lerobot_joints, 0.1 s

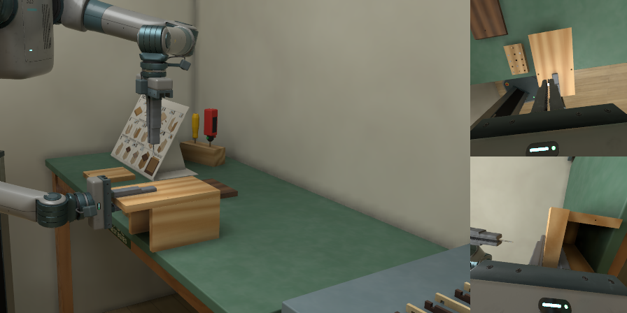R joints -20 2 11 103 102 -49 -9, 482 -165 129, 79 62 0, 0 0 -100, 18. L joints 77 -1 -88 96 78 -94 134, 484 -135 274, -1 1 -100, 61 -79 -1, 6. Torso joints 879. Base. Camera 812 -1563 599, -8 97 -25, 100 9 3
{"right_j1.pos": -20.2, "right_j2.pos": 1.8, "right_j3.pos": 11.3, "right_j4.pos": 102.9, "right_j5.pos": 101.6, "right_j6.pos": -49.0, "right_j7.pos": -9.1, "right_grip.pos": 14, "left_j1.pos": 77.4, "left_j2.pos": -0.6, "left_j3.pos": -88.2, "left_j4.pos": 96.1, "left_j5.pos": 78.2, "left_j6.pos": -93.5, "left_j7.pos": 133.8, "left_grip.pos": 5, "t1.pos": 879.1, "forward.pos": 0.0, "left.pos": 0.0, "turn_left.pos": 0.0}

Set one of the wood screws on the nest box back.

{"right_j1.pos": -20.0, "right_j2.pos": 1.4, "right_j3.pos": 11.7, "right_j4.pos": 102.0, "right_j5.pos": 103.2, "right_j6.pos": -49.9, "right_j7.pos": -10.7, "right_grip.pos": 0, "left_j1.pos": 77.3, "left_j2.pos": -8.6, "left_j3.pos": -89.4, "left_j4.pos": 79.4, "left_j5.pos": 77.1, "left_j6.pos": -90.3, "left_j7.pos": 125.6, "left_grip.pos": 0, "t1.pos": 879.7, "forward.pos": 0.0, "left.pos": -0.2, "turn_left.pos": 0.0}
